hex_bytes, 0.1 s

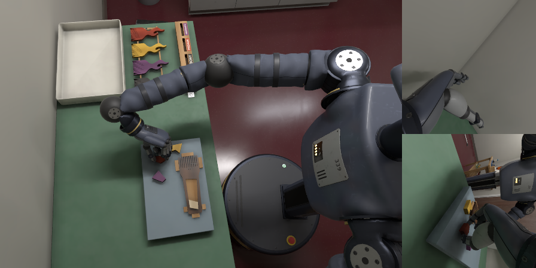R -74 857 240, 8 81 -58, 99 0 14, 12, tips 15 27 124, 16 66 125, 7 43 72, -10 40 64, -21 39 57. L -34 558 -153, -93 19 32, 34 8 94, 96, tips 15 12 123, 21 -106 124, 4 -106 125, -13 -107 122, -28 -104 102. Base. Camera 906, 6 93 35, 100 -7 0

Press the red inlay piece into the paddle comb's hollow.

800800800800800800FFF8008008008008008008008007F08018007E48068007EF800800800800800800000800800800800800800800800800800800800800800800800800800
